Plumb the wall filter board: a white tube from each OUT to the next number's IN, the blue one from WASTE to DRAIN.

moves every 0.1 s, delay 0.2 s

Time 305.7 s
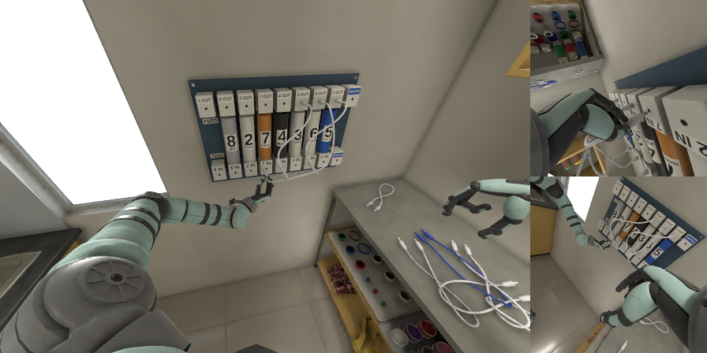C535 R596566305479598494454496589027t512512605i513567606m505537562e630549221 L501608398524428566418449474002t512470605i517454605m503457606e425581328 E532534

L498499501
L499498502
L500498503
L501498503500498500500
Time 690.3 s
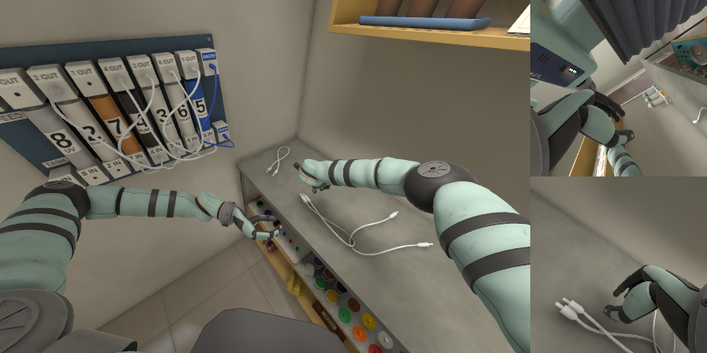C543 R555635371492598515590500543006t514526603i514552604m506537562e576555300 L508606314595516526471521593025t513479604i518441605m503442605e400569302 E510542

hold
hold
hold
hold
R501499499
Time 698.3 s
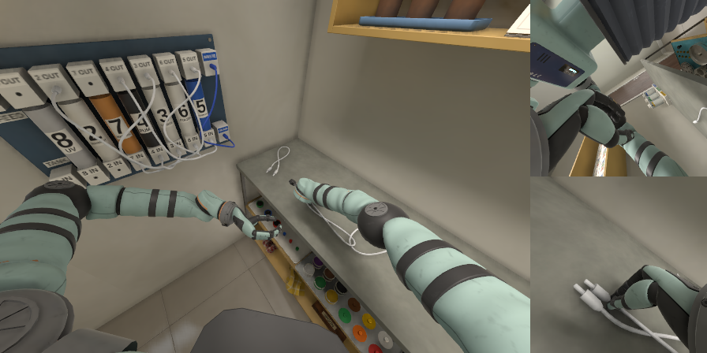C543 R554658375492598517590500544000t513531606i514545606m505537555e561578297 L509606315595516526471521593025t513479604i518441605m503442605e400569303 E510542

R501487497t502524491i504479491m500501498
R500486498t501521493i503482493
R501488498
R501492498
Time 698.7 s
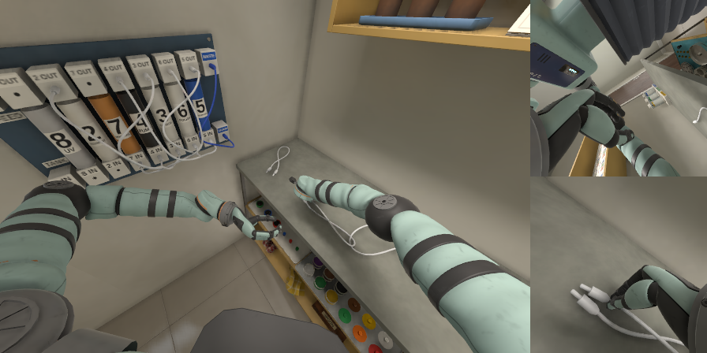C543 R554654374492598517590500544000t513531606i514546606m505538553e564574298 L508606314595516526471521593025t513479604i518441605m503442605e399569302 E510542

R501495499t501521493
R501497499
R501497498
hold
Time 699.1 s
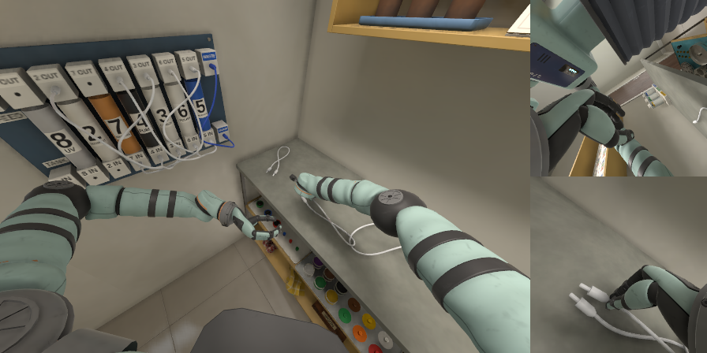C543 R554651375492598517590500544000t514531607i515545606m505538552e566571298 L508606314595516526471521593025t513479604i518441605m503442605e399569302 E510542

hold
hold
R506503501
R511507503
R510508503
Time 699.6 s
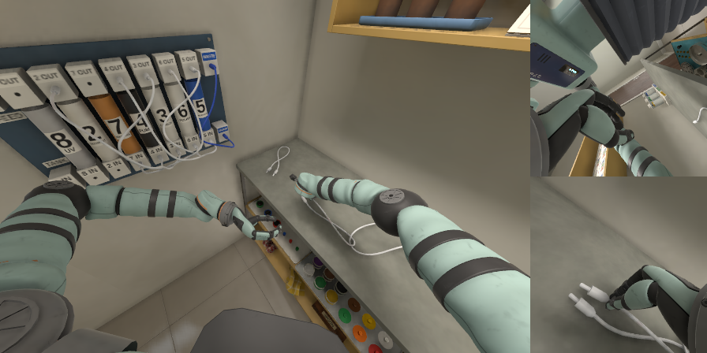C543 R554651374492598517590500544000t514531607i515545606m505538552e566570299 L508606314595516526471521593025t513479604i518441605m503442605e399569302 E510542

R507508502500500500500
R504508500
R502508499
R501504498t500514496i500489496m500499503
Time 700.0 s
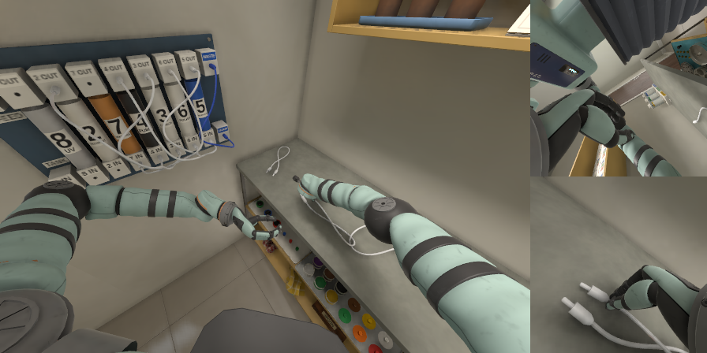C543 R558655376492598516590500544000t514531607i515545606m505538552e563576297 L508606314595516526471521593025t513479604i518441605m503442605e399569302 E510542

Rt499501498i498502499m500499505
Rt499493498i498511499m500499508
Rt500491498i499512499m500501506
Rt500491498i499511499m500500502
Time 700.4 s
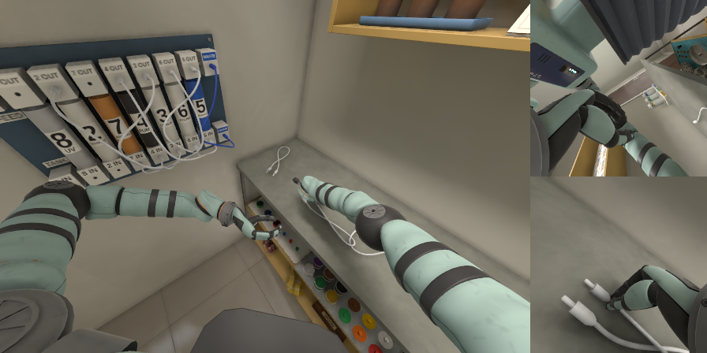C543 R558658377492598517590500544000t512530606i513546606m505537555e560579296 L508606314595516526471521593025t513479604i518441605m503442605e400569302 E510542

Rt500495499i499505500m500500502
Ri500501500
R500497498
R500492499m500500501
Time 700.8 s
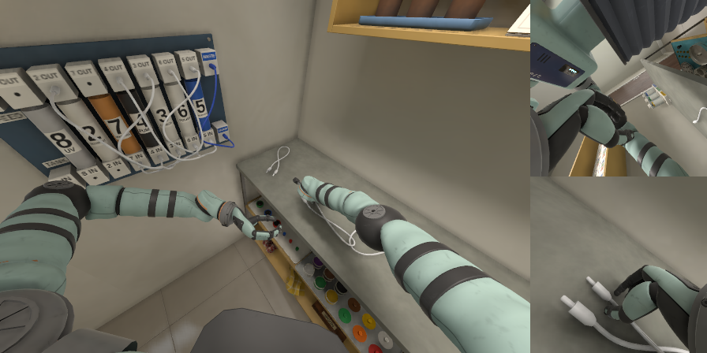C543 R558658377492598517590500544012t512522604i513557605m505537560e560579296 L508606314595516526471521593025t513479604i518441605m503442605e399569302 E510542

R500487501
R499486502
R499488501t500501500
R500491499
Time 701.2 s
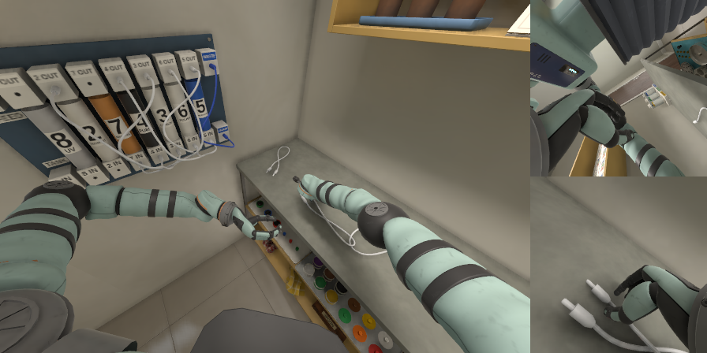C543 R558656377492598517590500544013t512521604i513557605m505537562e561577296 L508606314595516526471521593025t513479604i518441605m503442605e399569302 E510542

R500494499
hold
R501497498
hold
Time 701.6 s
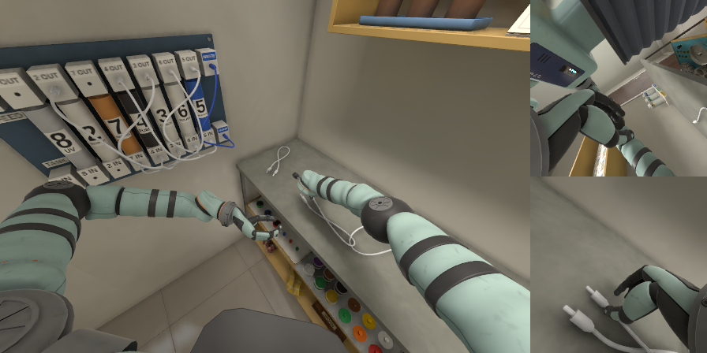C543 R557652378492598517590500544012t513522604i513557605m505537562e562575297 L508606314595516526471521593025t513479604i518441605m503442605e399569302 E510542

hold
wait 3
R501498497
hold
hold
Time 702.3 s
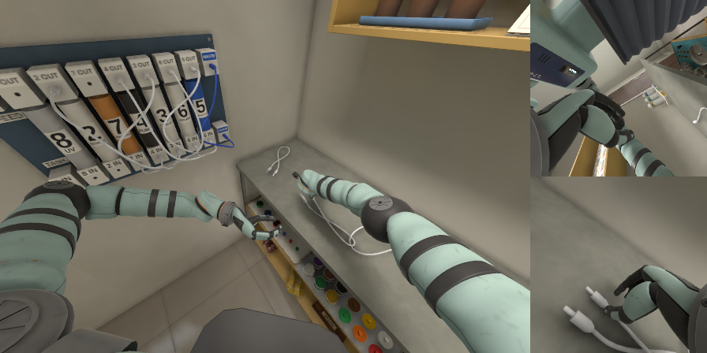C543 R557652378492598517590500544012t513522604i513557605m505537562e562574297 L508606314595516526471521593025t513479604i518441605m503442605e399569302 E510542

hold
R500504498506501503500
R500510499511503505500
R501510499510502505500
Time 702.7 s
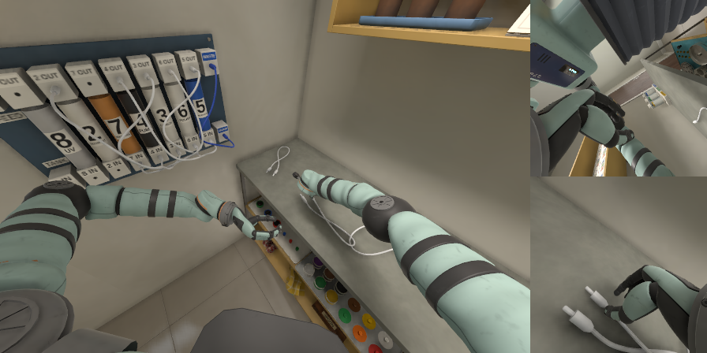C543 R557652378491598518590500544012t513522604i513557605m505537562e563574298 L508606314595516526471521593025t513479604i518441605m503442605e399569302 E510542

R501509498507501504500
R500508498
R500505498
R500502498
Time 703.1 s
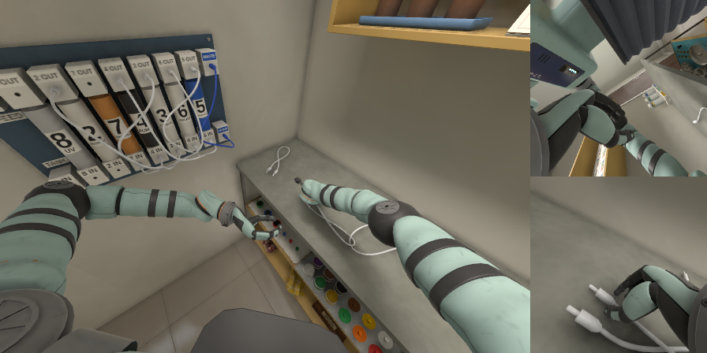C543 R557657379486594530591501541012t513522604i513557605m505537562e566577297 L508606314595516526471521593025t513479604i518441605m503442605e399569302 E510542

Rt500501500i500498500
Rt501512497i501488497m500500499
Rt502521493i503479493m500500497
Rt503524491i504477491
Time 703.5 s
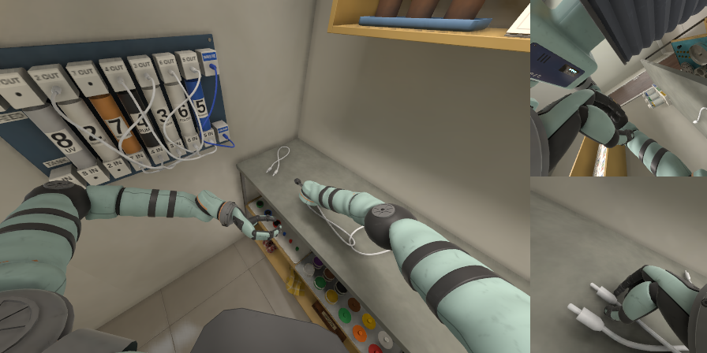C543 R557658379486594531591500541011t513523604i513557605m505537562e565579296 L508606314595516526471521593025t513479604i518441605m503442605e400569303 E510542

Rm500500497
Rt502520492i504482492m500500497
hold
R501499498t502521491i504481491m500500497
hold
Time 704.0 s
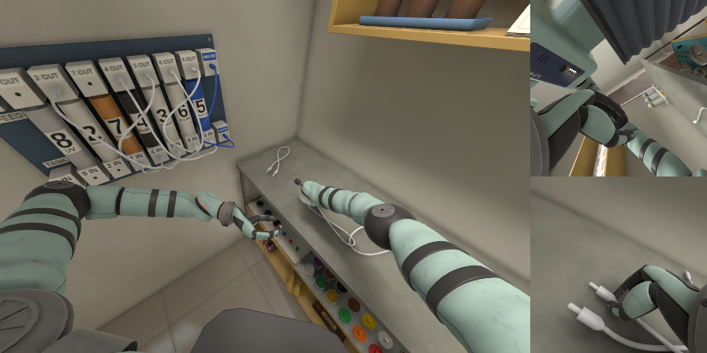C543 R557659379486594531591501541000t514530603i513549603m505537558e565579296 L508606314595516526471521593025t513479604i518441605m503442605e400569303 E510542

Rt503525488i505476488m500500498
Rt504533480i507469480m500500498
Rt504534479i507468479
Rt505536478i508467478m500501498
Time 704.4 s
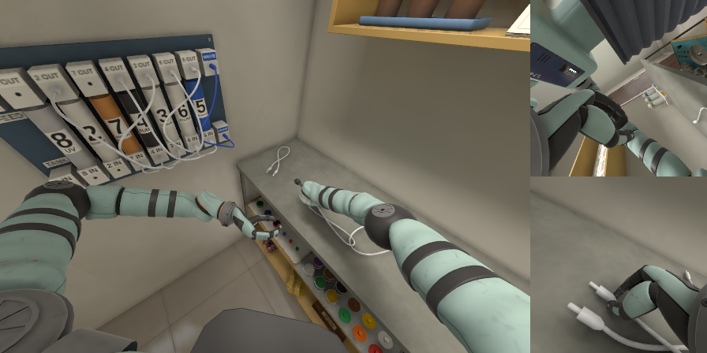C543 R557659379486594531591501541000t514531603i514548604m505537555e565579296 L508606314595516526471521593025t513479604i518441605m503442605e400569303 E510542

Ri508467477
Ri508466477
Rt505536477i508466476
hold
hold
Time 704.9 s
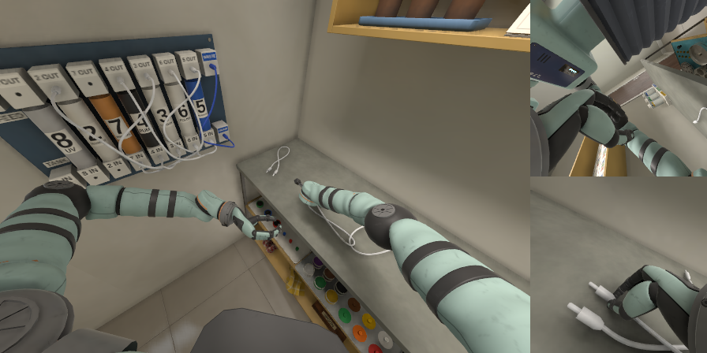C543 R557658379486594531591501541000t514532603i514548604m506538553e565579296 L508606315595516526471521593025t513479604i518441605m503442605e400569303 E510542

R501493499
R502485498
R503477496t505534479i508467478e520481505
R504471493t503528485i506472484m500500499e524476504
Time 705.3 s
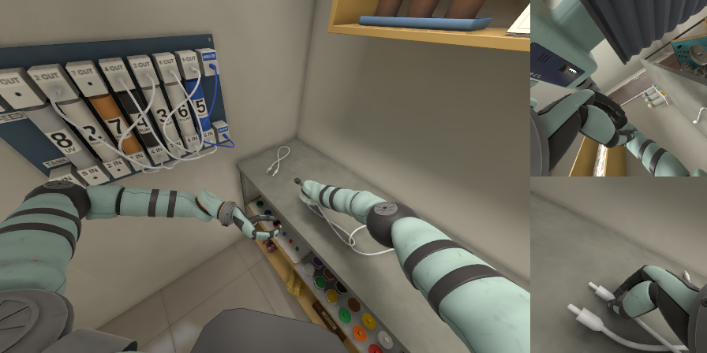C543 R557657379486594531591501541000t514532603i514548604m506538553e566578296 L508606314595516526471521593025t513479604i518441605m503442605e400569302 E510542

R505469491t503525488i505475487
R506471490500500500500t503529485i506472484
R507473489t504533481i507468480
R507473488t505536478i508465477m500500501
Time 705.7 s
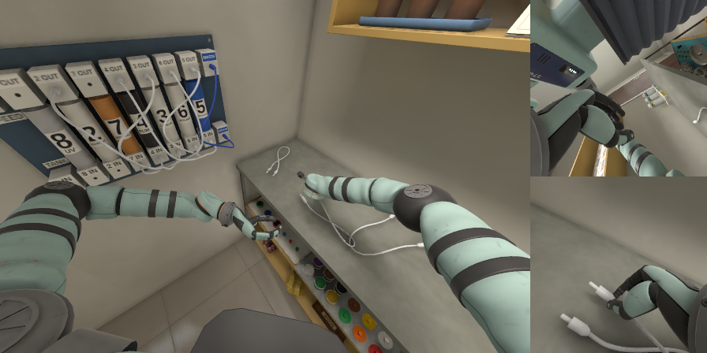C543 R559646376486594531591500541000t514531603i513548604m506538552e575567298 L508606314595516526471521593025t513479604i518441605m503442605e399570302 E510542

R509472486t506537476i509464475
R511471483i509464474
R513471481t506538475
R513471479
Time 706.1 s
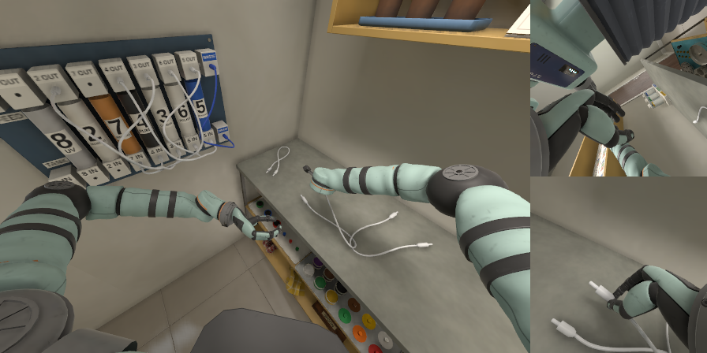C543 R562634371486594531591500541000t514532603i513548604m506538552e585555298 L508606314595516526471521593025t513479604i518441605m503442605e399570302 E510542

R513472480
R513474481
R512475481
R512475481
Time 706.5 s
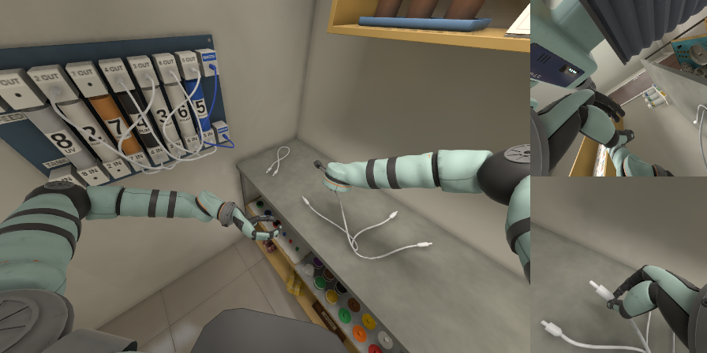C543 R567622363486594531591500541000t514532603i513548605m506538552e595543294 L508606314595516526471521593025t513479604i518441605m503442605e399570302 E510542

R512475481
R512475481
R512475481
R512475481
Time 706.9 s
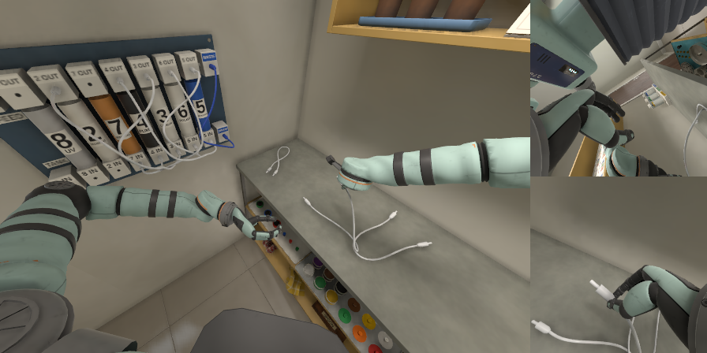C543 R573611354486594531591500541000t514532603i513548605m506538552e602533288 L508606314595516526471521593025t513479604i518441605m503442605e399570302 E510542

R513476481
R513476481
R513476481
R513476480
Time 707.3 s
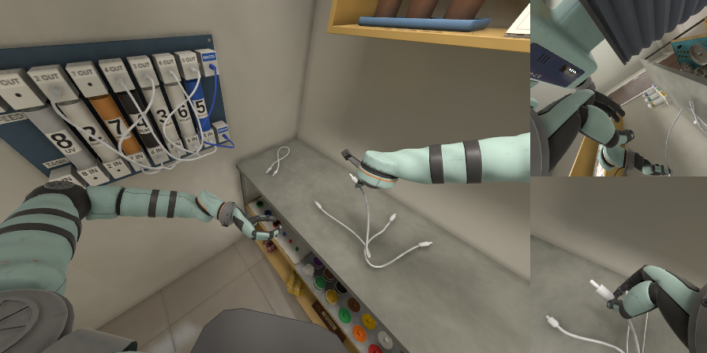C543 R578601346485594531591500541000t514532603i513548605m506538552e609525280 L508606314595516526471521593025t513479604i518441605m503442605e399570302 E510542

R513476480
R512476481
R512476481
R513477481
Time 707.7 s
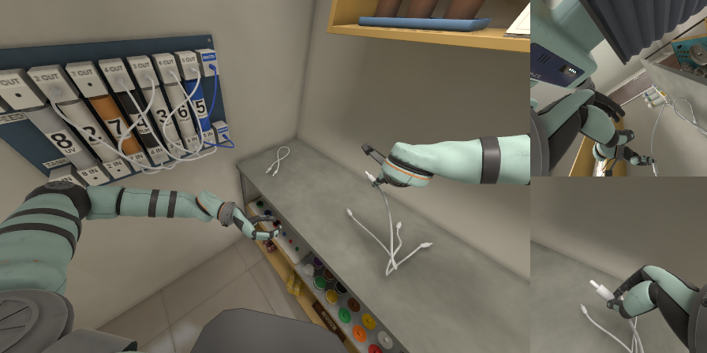C543 R584591338485594531591500541000t514532603i513548605m506538552e616518269 L508606314595516526471521593025t513479604i518441605m503442605e399570303 E510542

R511479482
R509481485
R507487490
R504492494
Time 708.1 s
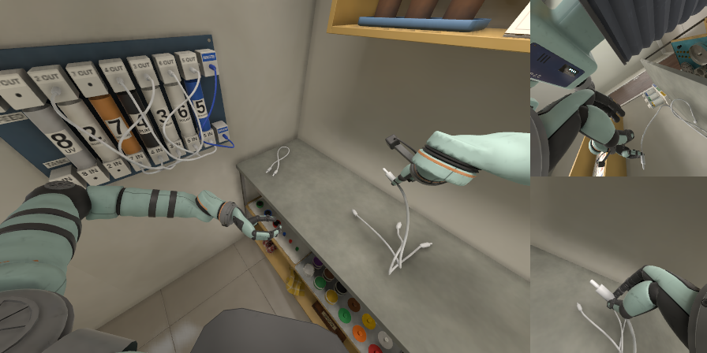C543 R589581331485594531591500541000t514532603i513548605m506538552e621514258 L508606315595516526471521593025t513479604i518441605m503442605e399570303 E510542

hold
R500497498
hold
hold
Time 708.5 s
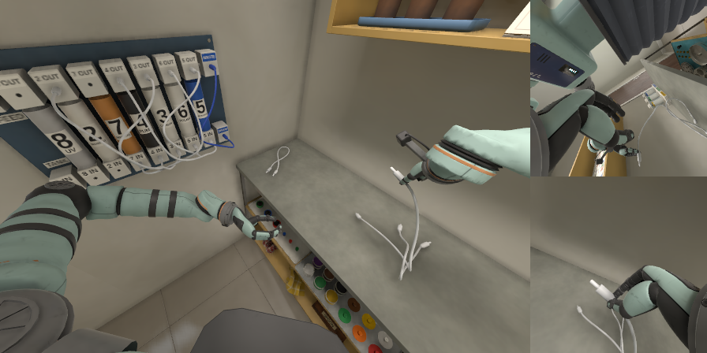C543 R591579329486594531591501541000t514532603i513548605m506538552e623513253 L508606315595516526471521593025t513479604i518441605m503442605e399570303 E510542

hold
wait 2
R499499500
hold
hold
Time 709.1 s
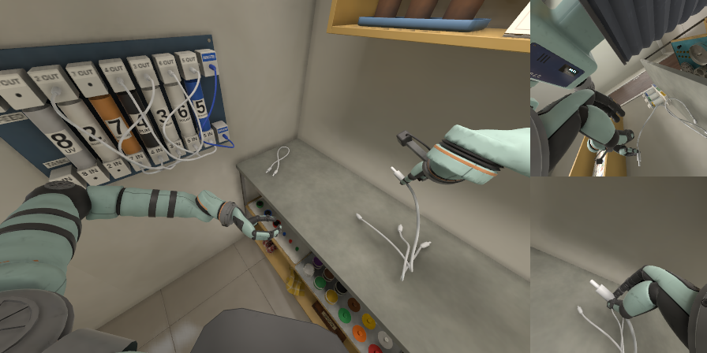C543 R591578328486594531591500541000t514532603i513548605m506538552e623513253 L508606315595516526471521593025t513479604i518441605m503442605e399570303 E510542

hold
E498504
E494513
E492518
E493515
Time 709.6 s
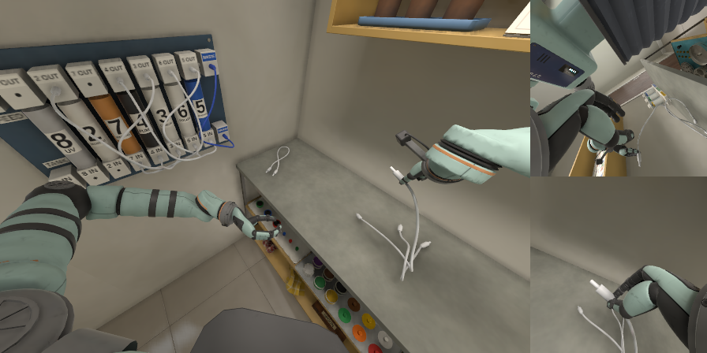C544 R590579329486594531591500541000t514532603i513548605m506538552e623513254 L508606315595516526471521593025t513479604i518441605m503442605e399570303 E510542

hold
hold
hold
hold
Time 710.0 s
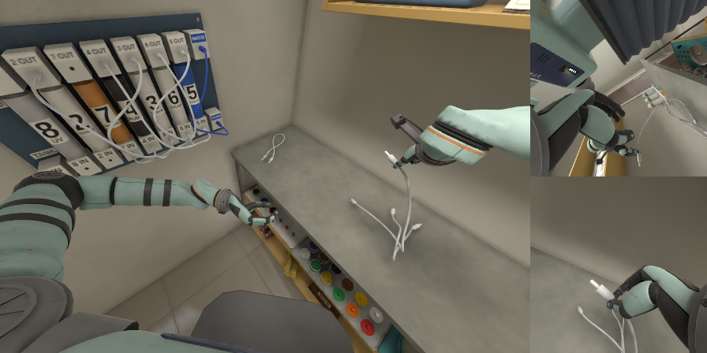C547 R587577332485594530590500544000t514532603i513548605m506538552e622512258 L506605316594516529468521592025t513479604i518441605m503442605e397568300 E508546

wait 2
R500489497
R502479496
R502476496
R502476496
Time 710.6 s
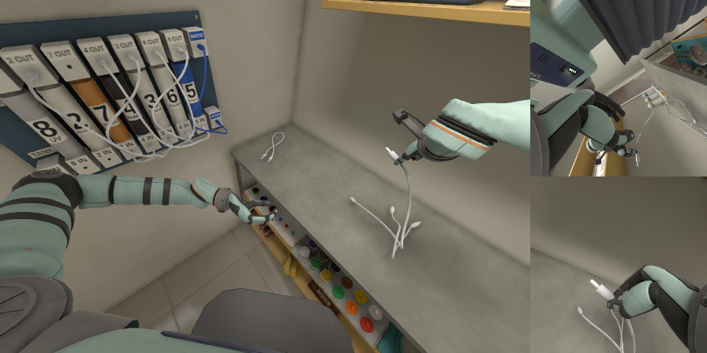C547 R587574332485594530590500544000t514532603i513548605m506538552e622511257 L505605316594516529468521592025t513479604i518441605m503442605e397568300 E508546

R502476495
R503476496
R503476496500501499500
R503476496
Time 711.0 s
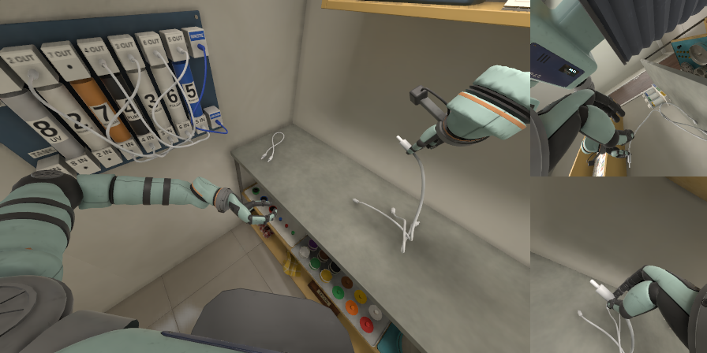C547 R589564331484594531590501544000t514532603i513548605m506538552e623509253 L505605316594516529468521592025t513479604i518441605m503442605e397568300 E508546

R502476496
R502477496
R502479496
R502482496
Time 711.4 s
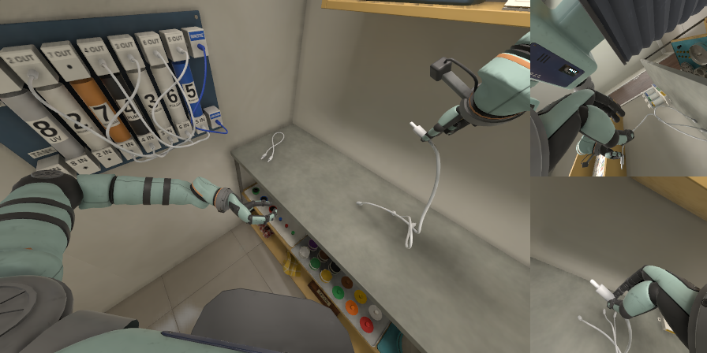C547 R590554329485594531590500543000t514532603i513548605m506538552e623507249 L505605316594516529468521592025t513479604i518441605m503442605e397568300 E508546

R501487497
R500492498
R500495499
R500497499
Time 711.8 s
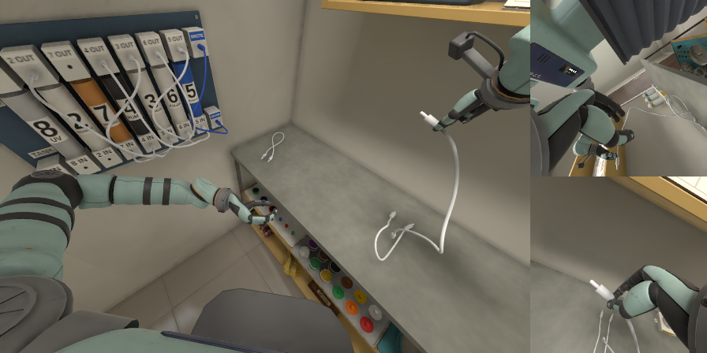C547 R591548329485594531590500543000t514532603i513548605m506538552e623505246 L505605316594516529468521592025t513479604i518441605m503442605e397568300 E508546

hold
hold
hold
hold
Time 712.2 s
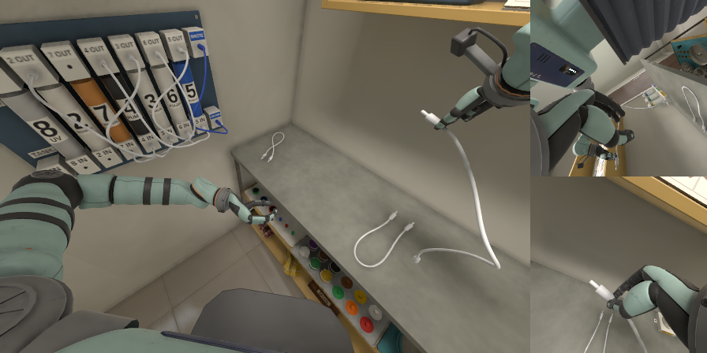C547 R591547329485594531590500543000t514532603i513548605m506538552e623505246 L505605316594516529468521592025t513479604i518441605m503442605e397568300 E508546

hold
hold
hold
hold
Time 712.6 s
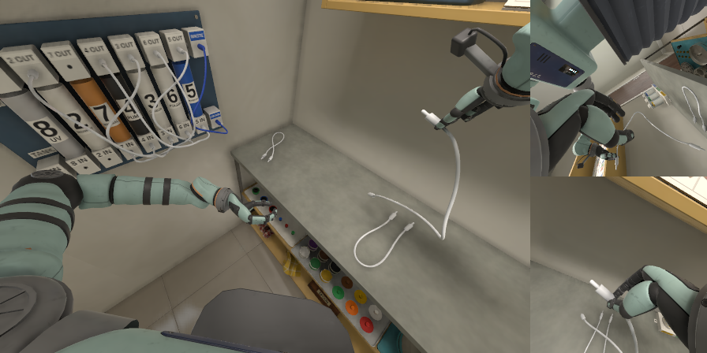C547 R591547329485594531590500543000t514532603i513548605m506538552e623505246 L505605316594516529468521592025t513479604i518441605m503442605e397568300 E508546

hold
hold
hold
hold
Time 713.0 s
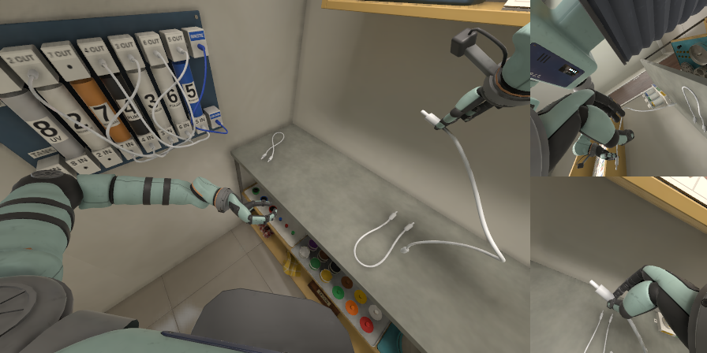C547 R591547329485594531590500543000t514532603i513548605m506538552e623505246 L505605316594516529468521592025t513479604i518441605m503442605e397568300 E508546

hold
hold
hold
hold
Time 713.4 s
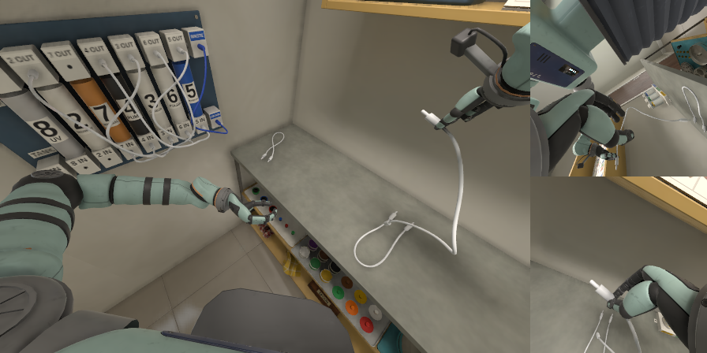C547 R591547329485594531590500543000t514532603i513548605m506538552e623505246 L505605316594516529468521592025t513479604i518441605m503442605e397568300 E508546

hold
hold
hold
hold
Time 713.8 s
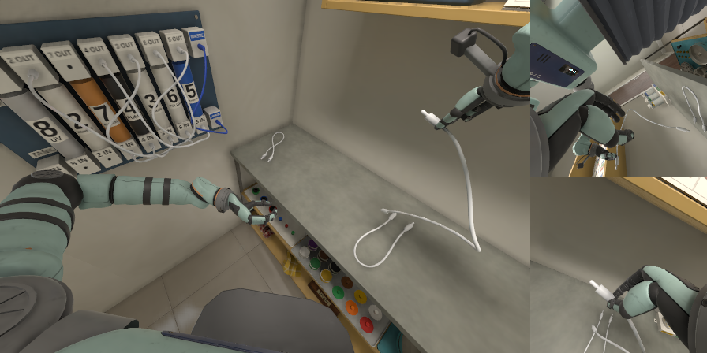C547 R591547329485594531590500543000t514532603i513548605m506538552e623505246 L505605316594516529468521592025t513479604i518441605m503442605e397568300 E508546

hold
hold
hold
hold
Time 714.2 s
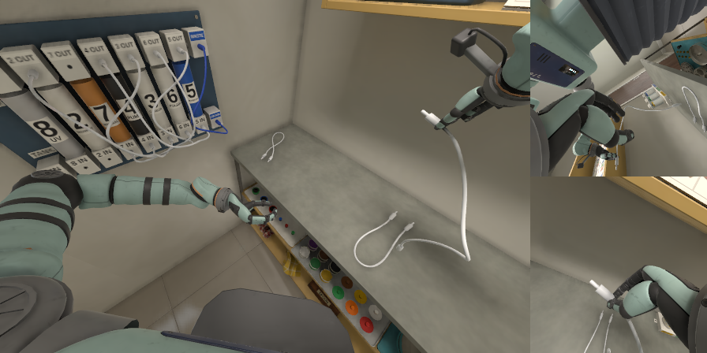C547 R591547329485594531590500543000t514532603i513548605m506538552e623505246 L505605316594516529468521592025t513479604i518441605m503442605e397568300 E508546

hold
hold
hold
hold
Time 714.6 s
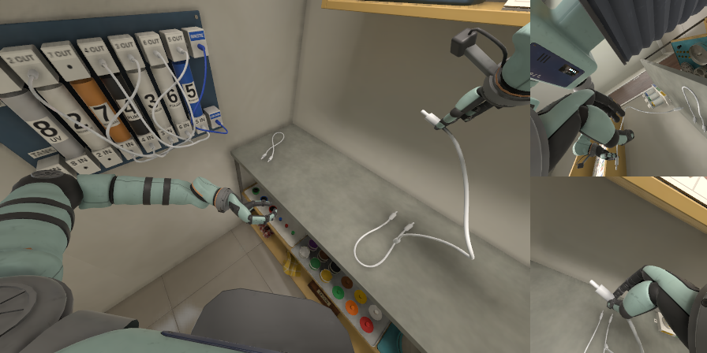C547 R591547329485594531590500543000t514532603i513548605m506538552e623505246 L505605316594516529468521592025t513479604i518441605m503442605e397568300 E508546

hold
hold
hold
hold
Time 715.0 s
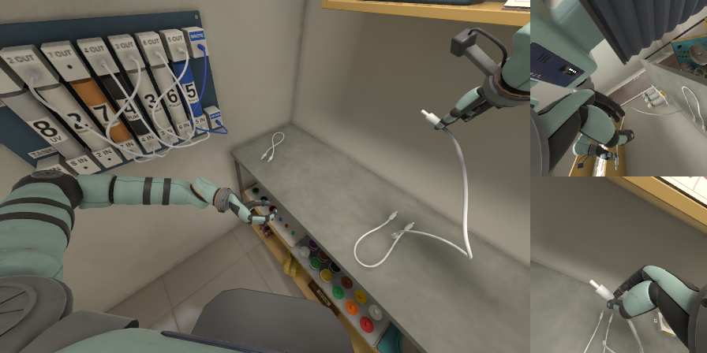C547 R591547329485594531590500543000t514532603i513548605m506538552e623505246 L505605316594516529468521592025t513479604i518441605m503442605e397568300 E508546

hold
hold
hold
hold
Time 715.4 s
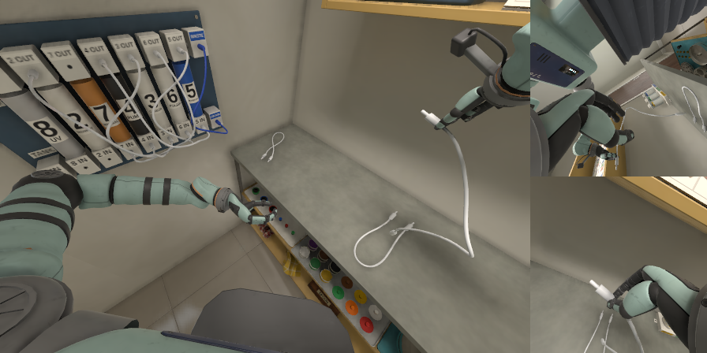C547 R591547329485594531590500543000t514532603i513548605m506538552e623505246 L505605316594516529468521592025t513479604i518441605m503442605e397568300 E508546

hold
hold
hold
hold
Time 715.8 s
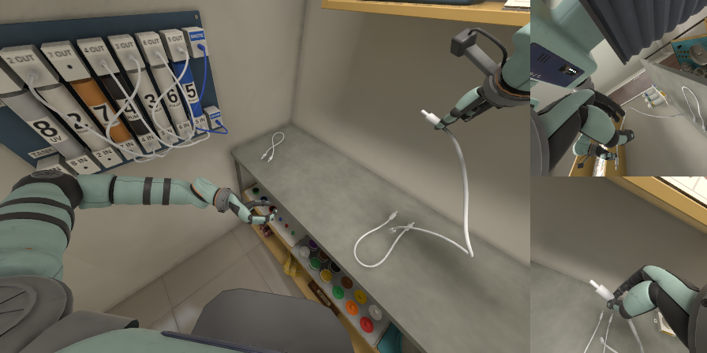C547 R591547329485594531590500543000t514532603i513548605m506538552e623505246 L505605316594516529468521592025t513479604i518441605m503442605e397568300 E508546

hold
hold
hold
hold
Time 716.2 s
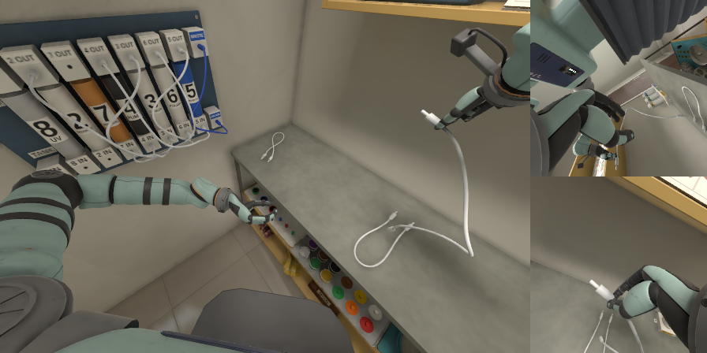C547 R591547329485594531590500543000t514532603i513548605m506538552e623505246 L505605316594516529468521592025t513479604i518441605m503442605e397568300 E508546

hold
hold
hold
hold
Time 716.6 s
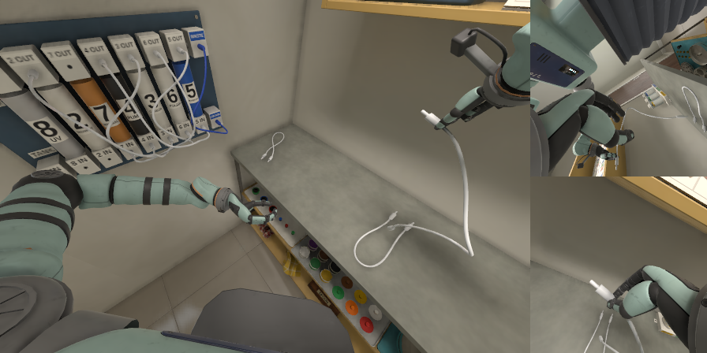C547 R591547329485594531590500543000t514532603i513548605m506538552e623505246 L505605316594516529468521592025t513479604i518441605m503442605e397568300 E508546

hold
hold
hold
hold
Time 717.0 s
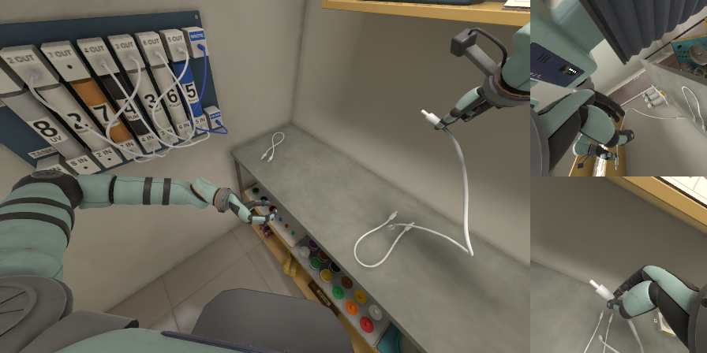C547 R591547329485594531590500543000t514532603i513548605m506538552e623505246 L505605316594516529468521592025t513479604i518441605m503442605e397568300 E508546

hold
R499498499500499500500
R497498499500498500500
R495498500500497500500
R492497502501496500500
